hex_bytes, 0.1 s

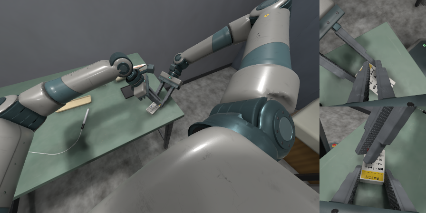R -9 492 378, -49 63 -61, -78 0 63, 49. L -9 448 352, 50 87 5, 10 0 -99, 13. Camera 1311, 0 82 58, 100 0 0

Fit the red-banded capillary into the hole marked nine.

800800800800800800B1A800800800800800800E5E
